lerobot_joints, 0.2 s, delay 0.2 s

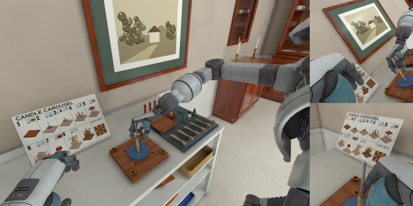R joints 111 19 -100 104 42 -50 101, 688 235 125, -8 45 -89, 98 21 2, 19, tips 21 31 153, 23 85 155, 9 55 89. L joints 29 51 43 99 104 -89 -46, 559 600 295, 37 -35 -86, -61 60 -51, 62, tips 22 -17 153, 30 -99 154, 6 -99 154. Torso joints 444. Camera 224 640 664, 56 -68 -47, -77 -63 -2
{"right_j1.pos": 111.4, "right_j2.pos": 19.5, "right_j3.pos": -100.4, "right_j4.pos": 104.4, "right_j5.pos": 42.1, "right_j6.pos": -50.4, "right_j7.pos": 101.2, "right_grip.pos": 16, "right_thumb_x.pos": 21.2, "right_thumb_y.pos": 31.0, "right_thumb_z.pos": 152.9, "right_index_x.pos": 22.5, "right_index_y.pos": 85.2, "right_index_z.pos": 154.9, "right_middle_x.pos": 9.0, "right_middle_y.pos": 55.0, "right_middle_z.pos": 88.8, "left_j1.pos": 28.8, "left_j2.pos": 50.6, "left_j3.pos": 43.0, "left_j4.pos": 98.9, "left_j5.pos": 104.1, "left_j6.pos": -88.6, "left_j7.pos": -45.6, "left_grip.pos": 52, "left_thumb_x.pos": 21.5, "left_thumb_y.pos": -17.1, "left_thumb_z.pos": 153.3, "left_index_x.pos": 29.7, "left_index_y.pos": -99.3, "left_index_z.pos": 154.5, "left_middle_x.pos": 6.0, "left_middle_y.pos": -98.8, "left_middle_z.pos": 154.5, "t1.pos": 444.0}

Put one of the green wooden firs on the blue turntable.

{"right_j1.pos": 112.0, "right_j2.pos": 20.8, "right_j3.pos": -100.0, "right_j4.pos": 105.6, "right_j5.pos": 42.9, "right_j6.pos": -50.5, "right_j7.pos": 100.6, "right_grip.pos": 16, "right_thumb_x.pos": 21.3, "right_thumb_y.pos": 31.1, "right_thumb_z.pos": 152.9, "right_index_x.pos": 22.0, "right_index_y.pos": 84.7, "right_index_z.pos": 154.8, "right_middle_x.pos": 8.0, "right_middle_y.pos": 54.7, "right_middle_z.pos": 91.7, "left_j1.pos": 28.8, "left_j2.pos": 50.6, "left_j3.pos": 43.0, "left_j4.pos": 98.9, "left_j5.pos": 104.1, "left_j6.pos": -88.6, "left_j7.pos": -45.6, "left_grip.pos": 52, "left_thumb_x.pos": 21.7, "left_thumb_y.pos": -17.0, "left_thumb_z.pos": 153.3, "left_index_x.pos": 29.7, "left_index_y.pos": -99.7, "left_index_z.pos": 154.8, "left_middle_x.pos": 6.0, "left_middle_y.pos": -99.0, "left_middle_z.pos": 154.5, "t1.pos": 444.0}
